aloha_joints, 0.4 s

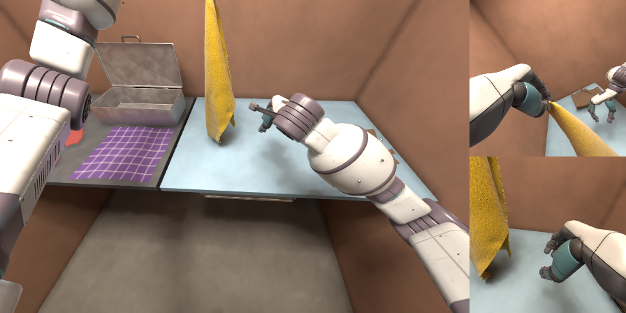R joints 70 37 -45 130 14 -93 82, 706 -86 1039, 38 26 -89, 89 -36 28, 37, tips 21 29 153, 30 86 155, 6 87 155. L joints 109 27 -33 66 110 -89 -40, 822 105 1390, 4 -50 -87, -7 86 -50, 0, tips 19 -55 151, 29 -67 154, 6 -66 154. Torso joints 452. Base. Head 3 49. Camera 208 4 1406, 66 3 -75, 5 -100 0
[1.907, 0.468, -0.573, 1.152, 1.922, -1.553, -0.703, 0.00, 0.019, -0.055, 0.151, 0.029, -0.067, 0.154, 0.006, -0.066, 0.154, 1.215, 0.650, -0.787, 2.264, 0.245, -1.620, 1.424, 0.31, 0.021, 0.029, 0.153, 0.030, 0.086, 0.155, 0.006, 0.087, 0.155, 0.452, 0.000, 0.000, 0.000, 0.048, 0.851]

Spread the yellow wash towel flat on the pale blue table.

[1.908, 0.468, -0.573, 1.151, 1.923, -1.554, -0.704, 0.00, 0.026, -0.086, 0.134, 0.028, -0.043, 0.142, 0.007, -0.056, 0.149, 1.164, 0.554, -0.797, 2.237, 0.062, -1.667, 1.592, 0.34, 0.021, 0.028, 0.154, 0.030, 0.088, 0.155, 0.006, 0.088, 0.155, 0.452, 0.000, 0.000, 0.000, 0.048, 0.851]
